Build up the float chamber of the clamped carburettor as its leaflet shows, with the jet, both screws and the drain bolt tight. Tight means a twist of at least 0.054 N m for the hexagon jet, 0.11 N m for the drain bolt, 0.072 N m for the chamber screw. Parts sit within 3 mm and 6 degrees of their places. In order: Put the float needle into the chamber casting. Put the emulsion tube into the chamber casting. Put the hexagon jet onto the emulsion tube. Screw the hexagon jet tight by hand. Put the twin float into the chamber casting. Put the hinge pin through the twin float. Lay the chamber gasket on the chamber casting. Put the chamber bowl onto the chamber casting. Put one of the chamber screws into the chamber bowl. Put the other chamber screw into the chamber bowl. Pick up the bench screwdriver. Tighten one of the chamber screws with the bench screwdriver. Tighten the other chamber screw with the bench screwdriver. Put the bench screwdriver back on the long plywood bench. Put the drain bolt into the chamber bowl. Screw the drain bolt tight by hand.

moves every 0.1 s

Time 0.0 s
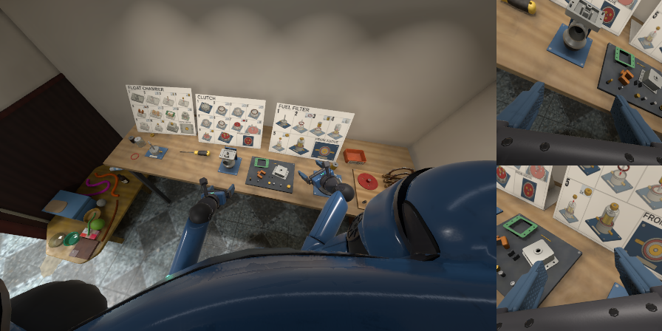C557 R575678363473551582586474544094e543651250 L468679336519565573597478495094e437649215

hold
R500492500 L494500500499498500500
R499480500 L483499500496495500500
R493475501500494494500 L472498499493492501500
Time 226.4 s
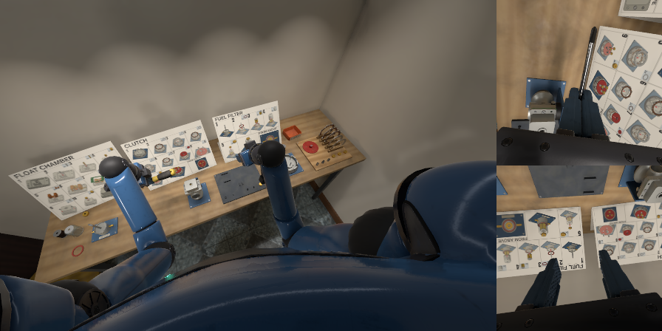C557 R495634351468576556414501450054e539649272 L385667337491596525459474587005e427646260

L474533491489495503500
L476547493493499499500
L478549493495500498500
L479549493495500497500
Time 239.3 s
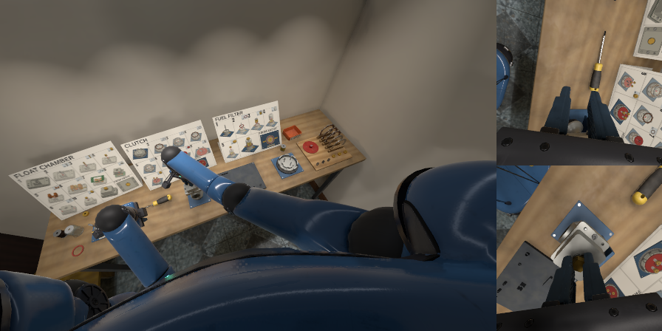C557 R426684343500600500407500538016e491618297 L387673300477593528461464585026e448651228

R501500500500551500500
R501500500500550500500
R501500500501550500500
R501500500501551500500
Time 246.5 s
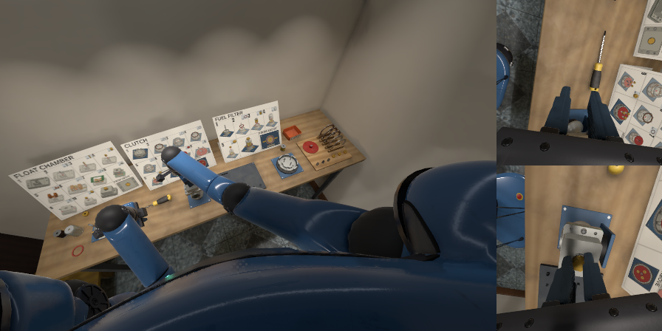C557 R426684343500600500440500580016e490618297 L387673300477593528461464585026e448651228

R501500500500553500500
R501500500500553500500
R501500500500549500514
R501500500500530499510
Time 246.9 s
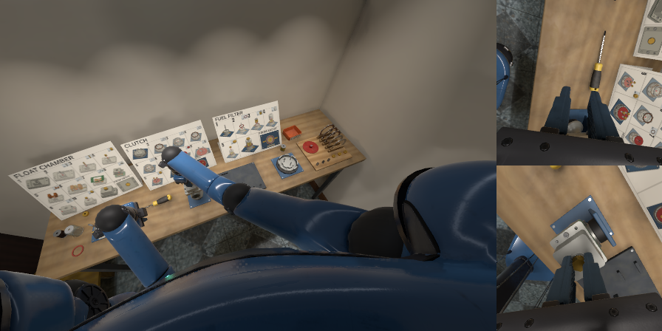C557 R426684343500600500514500599016e491618297 L387673300477593528461464585026e448651228

R501500500500511499500
hold
hold
hold
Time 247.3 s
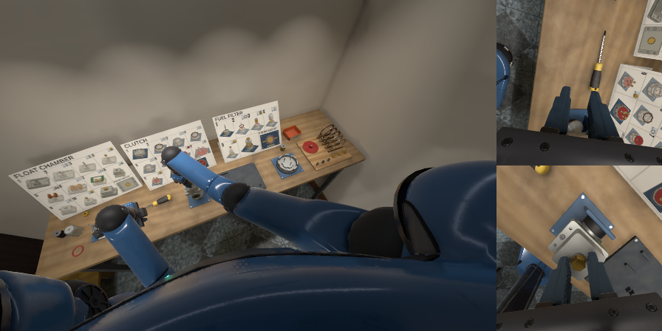C557 R426684343501600500524500597026e490618297 L387673300476593528461464585026e448651228

R499499500500496500500
R499499499500477500500
R500500499500457500500
R500500500500449500500
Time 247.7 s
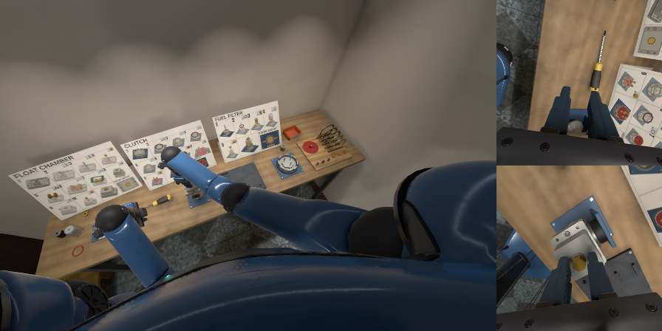C557 R426684343501600500490500599026e490618297 L387673300476593528461464585026e448651228

R500500500500448501500
R500499500500447501500
R501500500500447500500
R500499500500447500500
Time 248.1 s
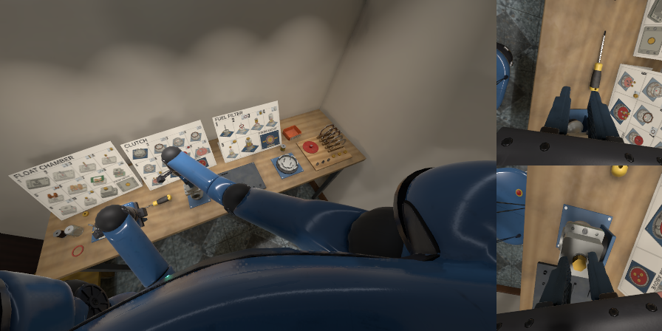C557 R426684343500600500422500562026e491618297 L387673300476593528461464585026e448651228

R500499500500447500500
R500500500500447500500
R500500500500447499500
R500500500500447500500
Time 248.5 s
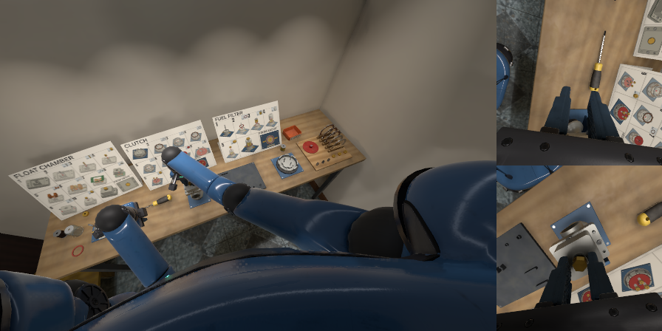C557 R426684343500600500400500496026e491618297 L387673300476593528461464585026e448651228

R500500499500447500500
R501500499500447500500
R500499500500447500500
R500500500500447500500
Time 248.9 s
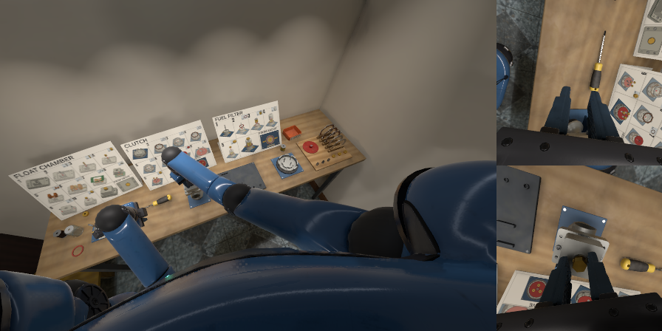C557 R426684343500600500441500419026e491618297 L387673300476593528461464585026e448651228

R500499500500447500500
R500499500500448499500
R500500500500447499500
R500500500500447500500
